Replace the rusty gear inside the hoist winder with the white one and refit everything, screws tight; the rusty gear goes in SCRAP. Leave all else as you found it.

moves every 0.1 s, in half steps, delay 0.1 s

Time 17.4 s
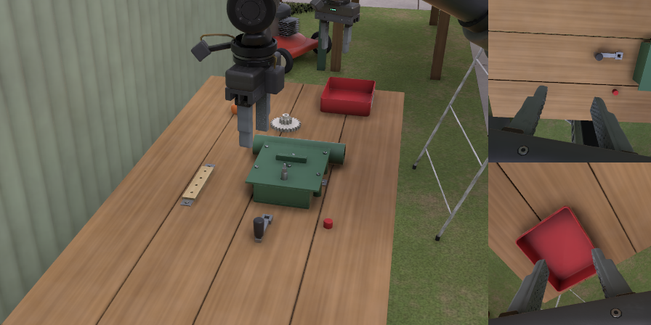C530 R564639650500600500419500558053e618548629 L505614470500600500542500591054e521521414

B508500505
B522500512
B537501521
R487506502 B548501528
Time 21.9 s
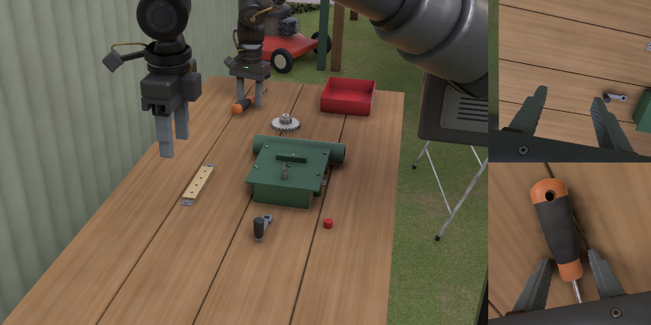C530 R505681655498600495413500549038e554580631 L474614462500600500528500596054e497521410

hold
hold
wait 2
R500470500
R500440500
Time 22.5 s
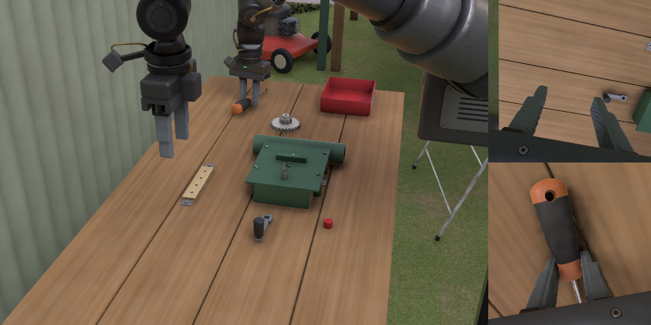C530 R505681655498600495413500549026e554580631 L474614462500600500528500596054e497521410

R500410500
R502396499
R502404499
R502430499
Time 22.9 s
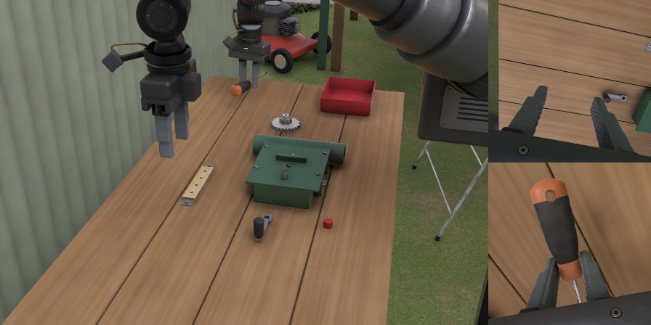C530 R504665655497600495413500549026e558567636 L474614462500600500528500596054e497521410

R500464500
hold
R500500500
hold
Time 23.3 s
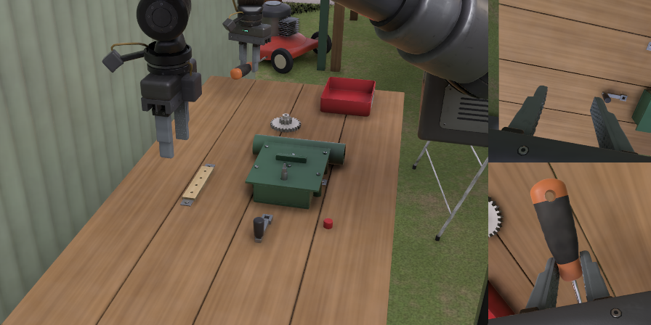C530 R505655655498600495413500549026e559561637 L474614462500600500528500596054e497521410

B500500499
B497500490
B491500473
R506500503 L502498503 B485501457
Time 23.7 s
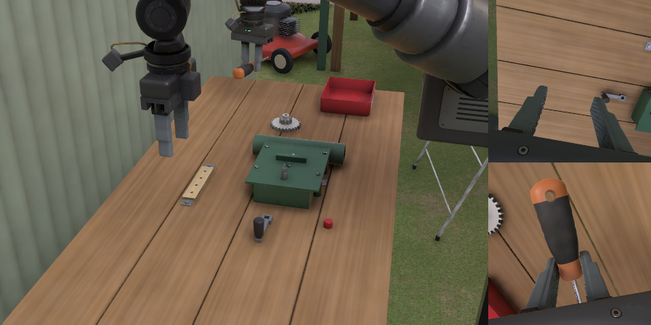C530 R509655657498600495414501551026e561561637 L473615465501600501531499595054e496521411

B481501447
R511498505 L509494506 B479501444
B479501446
B482500452
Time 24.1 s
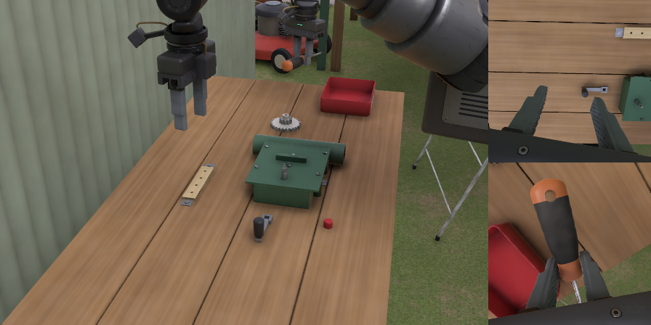C530 R549656671496600495424500565026e594561641 L480614488500600500547500588054e492521429

B487500464
R492498497 L496502496 B494500479
hold
R493502499 L496504499
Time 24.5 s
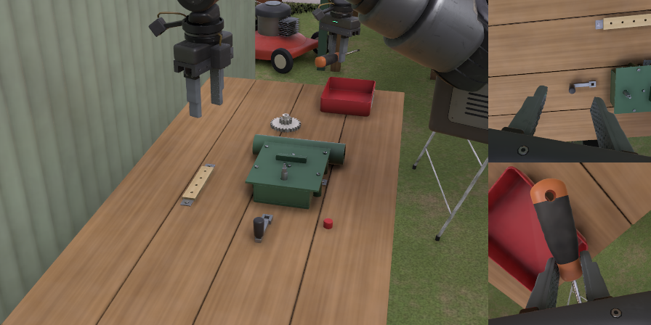C530 R569655673496600496430500571026e616561640 L484614497500600500554500584054e491521440

hold
L500500497
hold
hold
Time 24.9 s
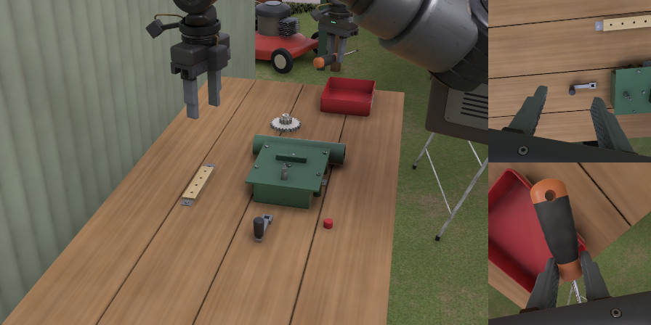C530 R568655673496600496430501572026e615561640 L483614497501600500554500584054e491521440

hold
hold
hold
R500498500
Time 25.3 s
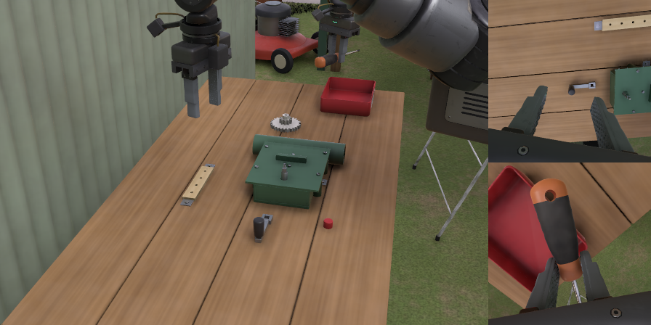C530 R569655674496600496430500572026e616561640 L483614498500600500555500584054e491521440

R499498496
R488492475496502504500
R476484451492506509500
R463474424487508513500
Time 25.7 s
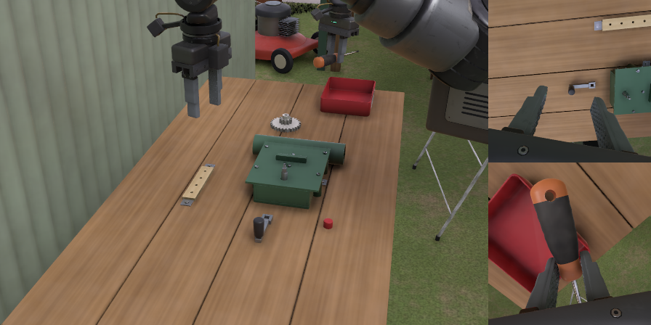C530 R568655672495600495431500572026e617561640 L484614498500600500555500584054e491521440

R454470407486508517500
R451468399485510519500
R450466397483510517500 L503498503
R447466397485510519500 L510496521500504500500
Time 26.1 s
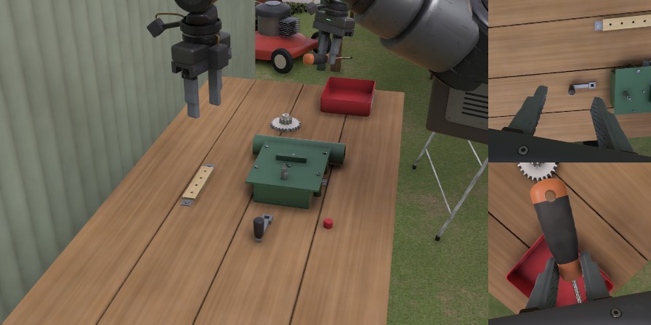C530 R557648651482597485436500577026e624559642 L484614498500600500555500584054e491521440

R447468397483510520500 L517494542500508500500
R448468399483510520500 L529490565500512500500
R447470400485508521500 L539486583500514500500
R444472400482508524500e506514503 L543484590500516500500
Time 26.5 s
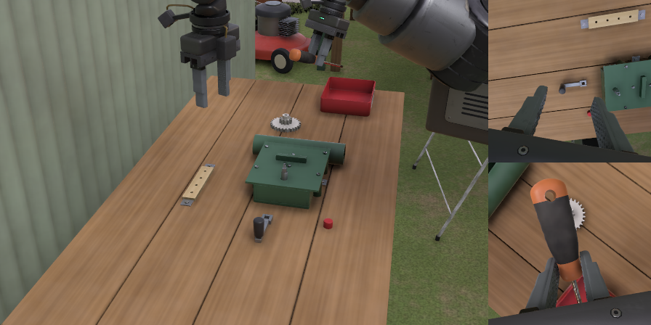C530 R546641629468592477442500582026e628561643 L488613508501600500560500580054e492520448

R440474399480506528500 L543484593500516500500
R437480399478504534500 L540486590500516500500e530488586
R434486396473500538500 L540486590500518500500e535488585
R434488396472500543500 L542484592501518501500e539492583
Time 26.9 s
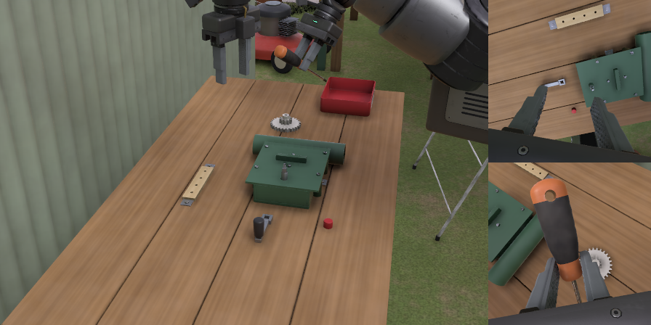C530 R533637608448578466445500584026e629565643 L497609527501600500569500572054e496518467

R437486399472500545500 L542486592500516500500e542496580
R440484396469500548500 L542486592501516499500
R443482393466500551500 L540484590501516499500
R451482393464500554500 L540486587500516500500
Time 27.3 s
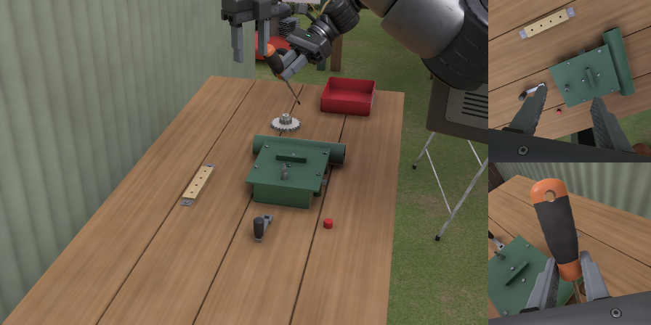C530 R520633586427549452445500583026e628580642 L506606547501600500578499563054e506517485

R459480396464500557500 L537486582501514501500
R472482417469502551500e483606455 L532490568501512501500
R484486439475502540500 L523492548501508501500
R494492466486502523500 L510496524500504500500
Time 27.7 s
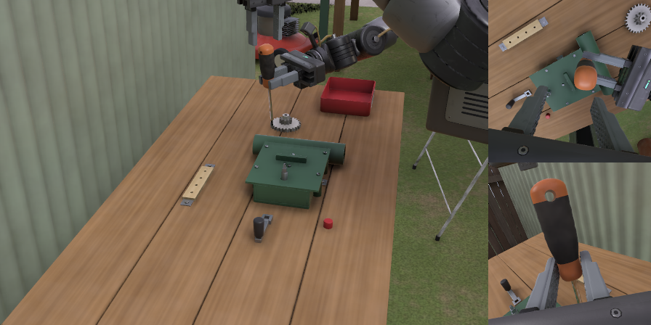C530 R512629567417508445445499584026e624603634 L513604563500600500583500555054e517518500

R497498486 L501498507
hold
hold
L500522500
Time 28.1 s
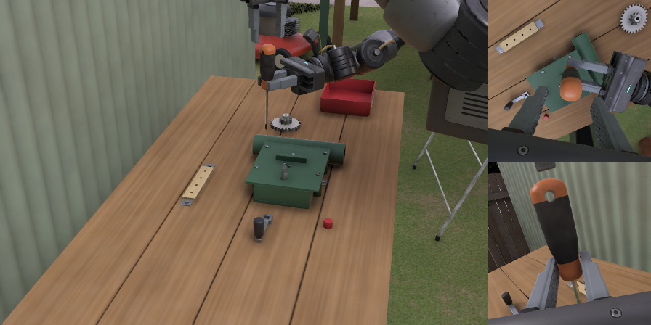C530 R512629564416500446446499584026e623609631 L514603565500600500584500554054e520518503

L500548500
L500568500
L500574500
L500566500
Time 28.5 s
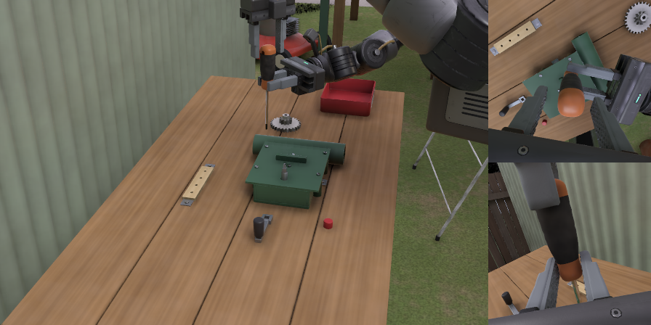C530 R512629564416500446446499584026e623609631 L514614565501600499584500554054e517524504

L501552499
L501532499
L500516500
L500506500
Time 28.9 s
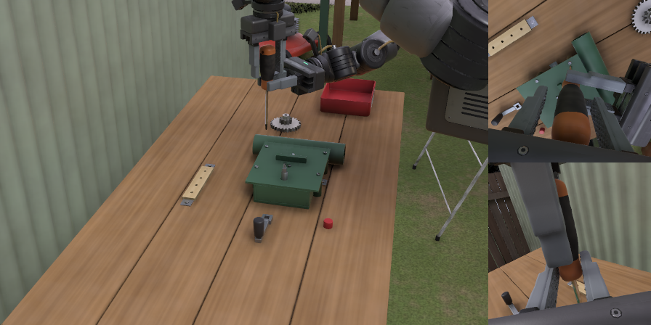C530 R512629564416500446446499584026e623609631 L514624565500600500584500554054e515531506

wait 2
L500498500500500500460
L500498500500500500460
L501500499500500500460
hold
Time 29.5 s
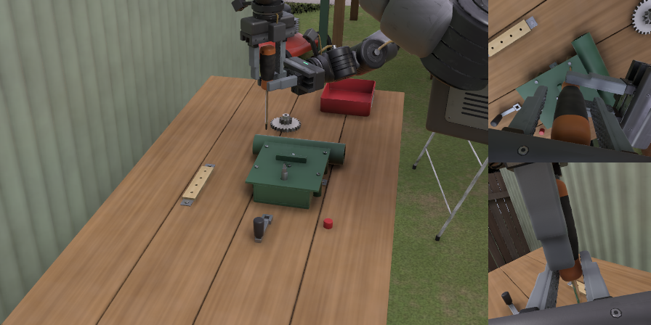C530 R512629564416500446446499584026e623609631 L514624565500600500584500554053e515531506

L500500500500500500462
hold
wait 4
R501500499500500500528
hold
